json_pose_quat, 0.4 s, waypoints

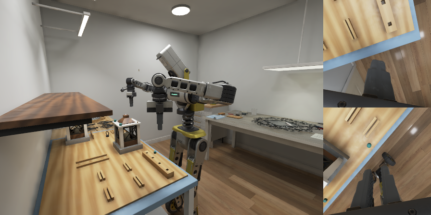R 331 -348 290, 0 0 -100, -56 -83 0, 14. L 432 337 285, 0 0 -100, -87 50 0, 0. Base. Camera 750 896 486, -50 -85 -17, -86 51 -1
{"right": {"position": [0.331, -0.348, 0.290], "rotation": [0.001, -0.956, 0.293, 0.001], "gripper": 0.014}, "left": {"position": [0.432, 0.337, 0.285], "rotation": [0.000, 0.501, -0.865, 0.001], "gripper": 0.000}, "base": [0.000, 0.000, 0.000]}

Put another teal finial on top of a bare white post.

{"right": {"position": [0.330, -0.349, 0.291], "rotation": [0.001, -0.956, 0.293, 0.000]}, "left": {"position": [0.434, 0.336, 0.285], "rotation": [0.001, 0.501, -0.865, 0.000]}, "base": [0.000, 0.000, 0.054]}
